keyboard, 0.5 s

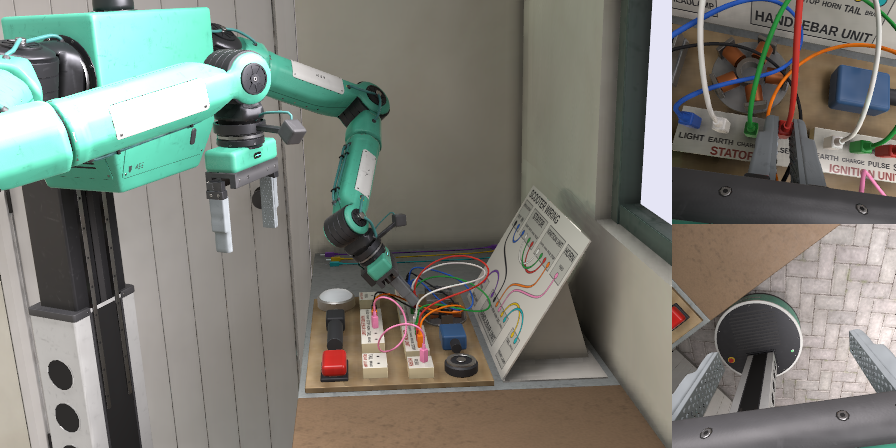R -136 296 1027, 0 100 0, -43 0 -90, 110. L 128 602 1523, 63 78 0, -1 0 -100, 11. Base. Camera 671, -1 27 96, 100 5 0

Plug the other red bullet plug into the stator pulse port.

L> d1 f8 x11
